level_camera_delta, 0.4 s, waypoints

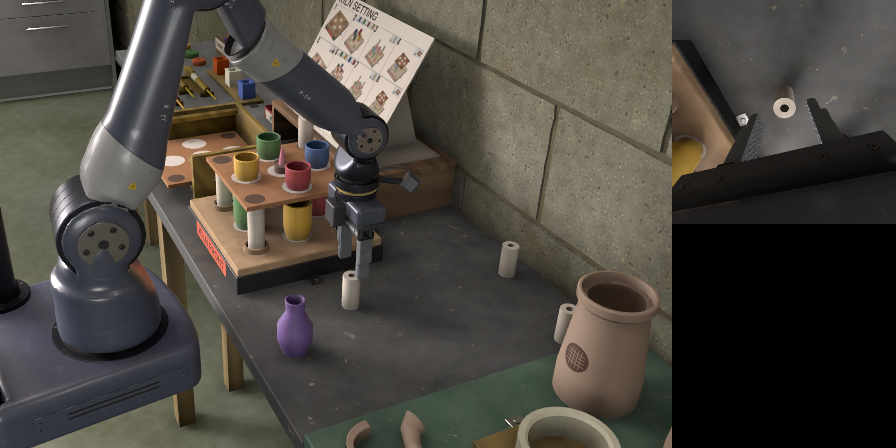R 48 674 1080, 0 100 0, 41 0 -91, 55. Base. Camera 760, 1 49 87, 100 -3 0

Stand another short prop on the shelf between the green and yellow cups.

R500528499499500501500 B500500500
